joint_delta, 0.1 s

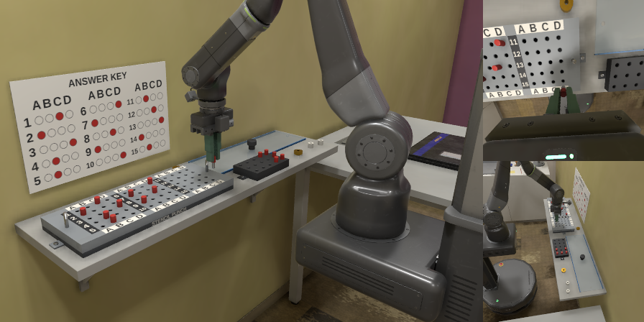R joints -16 33 100 0 47 16, 482 50 100, 0 -1 -100, -1 -100 1, 11. Torso joints 487. Base. Camera -270 814 498, 61 -71 -36, -76 -65 1

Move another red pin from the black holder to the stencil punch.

R435511483505505562495
